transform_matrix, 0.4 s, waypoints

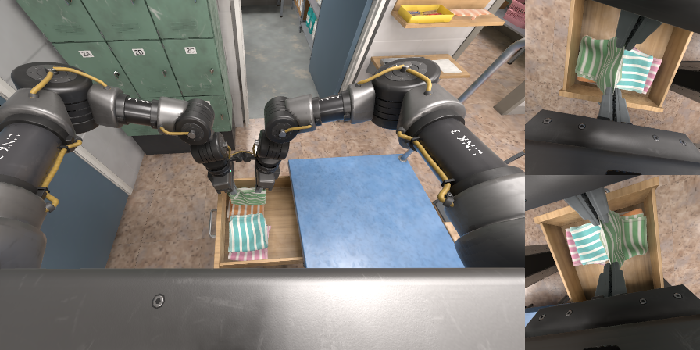R 438 13 950, -9 19 -98, 100 7 -7, 3. L 432 98 950, -6 -18 -98, -99 -7 7, 3. Base. Head 0 58. Camera 119 0 1546, 53 0 -85, 0 -100 0
right matrix: -0.050 0.995 -0.086 0.438 0.979 0.066 0.193 0.013 0.198 -0.074 -0.977 0.950; gripper: 0.003
left matrix: 0.085 -0.995 -0.060 0.432 -0.981 -0.073 -0.177 0.098 0.172 0.074 -0.982 0.950; gripper: 0.003
base: 0.000 0.000 0.000
head: -0.001 1.013

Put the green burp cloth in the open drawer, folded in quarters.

right matrix: -0.052 0.994 -0.101 0.412 0.979 0.070 0.192 0.011 0.198 -0.088 -0.976 0.927
left matrix: 0.088 -0.993 -0.077 0.407 -0.981 -0.073 -0.178 0.096 0.171 0.091 -0.981 0.927
base: 0.000 0.000 0.001
head: 0.000 1.013
